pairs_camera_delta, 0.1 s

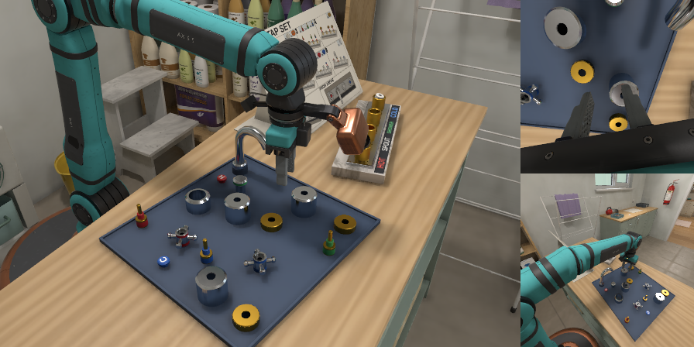R 51 -2 938, 2 81 58, 34 -55 76, 38. Base. Camera 652, -1 -82 -58

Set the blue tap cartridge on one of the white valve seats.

position x=-65 y=+33 z=-48 rotation rx=-0.4 ry=-0.2 rz=+0.3 | base forward=+0 left=+0 turn_left=+0.0
